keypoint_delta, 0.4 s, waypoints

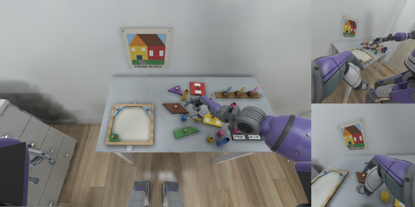R 139 494 261, -72 69 -2, -4 -1 100, 26, tips 15 18 124, 15 75 125, 6 44 74, -10 40 66. L -354 451 27, 66 64 -38, -49 0 -87, 27, tips 15 -18 125, 15 -75 126, 7 -44 74, -10 -40 66. Base. Head 0 59. Camera 592, 0 86 52, 100 0 0

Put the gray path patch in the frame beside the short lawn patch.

R656485445489498575534499576t500500500i500500500m500500500r500500500 L500500500502500504498500496t500500500i500500500m500500500r500500500 B500500500
